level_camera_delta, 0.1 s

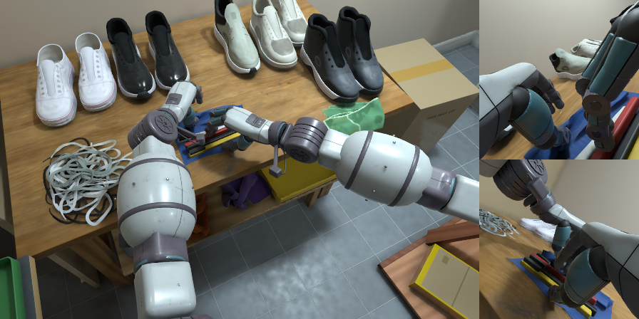R -44 700 541, -53 81 24, -66 -57 49, 35, tips 21 30 153, 30 85 154, 6 86 154. L -118 698 644, 16 87 47, -7 48 -87, 38, tips 21 -28 153, 30 -85 154, 6 -86 154. Base. Camera 1495, 1 83 56, 100 -1 0

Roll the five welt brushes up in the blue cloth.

R501504500500500500510t499490501i500500500m500501500 L498500505505500500498t500499500i500500500m500500500
